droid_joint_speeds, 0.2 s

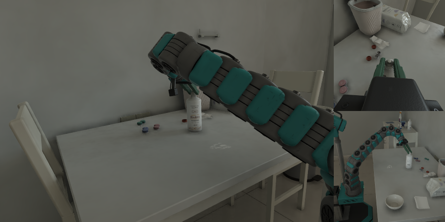R joints 45 4 -28 2 12 36 64, 629 -33 917, 37 -72 -59, -89 -45 0, 20. Torso joints 205. Camera -62 497 1055, 84 -49 -24, -51 -86 -6

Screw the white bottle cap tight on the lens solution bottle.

[0.00, 0.00, 0.00, 0.00, 0.00, 0.00, 0.00, 1.00, 0.000]
